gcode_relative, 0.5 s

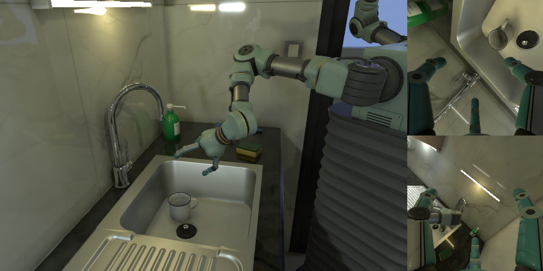R 330 61 1543, 31 95 -7, 95 -31 4, 142, tips 0 -82 147, 71 41 147, -71 41 147. L 386 538 970, 68 30 -67, -60 -29 -74, 118, tips 0 67 147, 58 -33 147, -58 -34 147. Camera -372 955 1434, 78 -47 -41, -52 -85 -2

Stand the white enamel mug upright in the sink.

M2
